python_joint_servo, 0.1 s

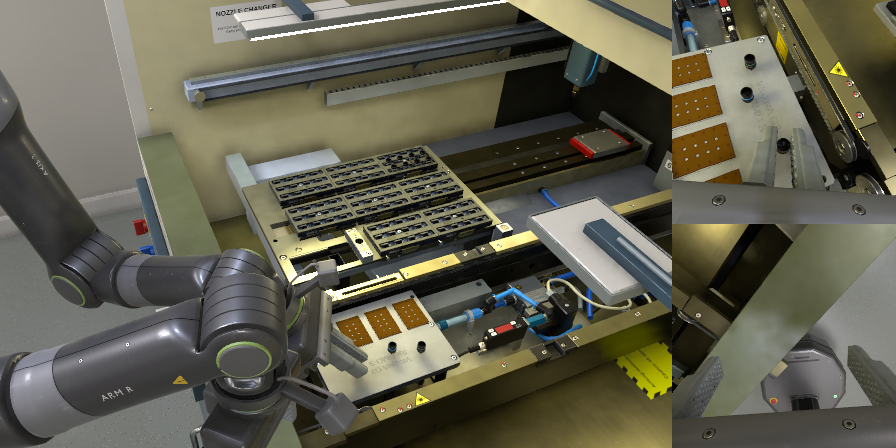R joints 59 -21 56 -6 -112 28, 596 65 1034, 0 0 -100, 0 -100 0, 110. L joints 18 3 97 -14 -73 -156, 626 277 949, 66 24 -71, 35 -94 0, 11. Torso joints 822. Camera 780 -203 1618, -28 71 -64, 93 38 1
right.servo_j([1.028, -0.373, 0.974, -0.100, -1.956, 0.489])
right.gripper.move(0.110)
left.servo_j([0.320, 0.055, 1.692, -0.252, -1.280, -2.722])
left.gripper.move(0.011)
torso.move(0.822)

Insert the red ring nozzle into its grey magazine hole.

left.servo_j([0.328, 0.058, 1.708, -0.249, -1.305, -2.727])
left.gripper.move(0.000)
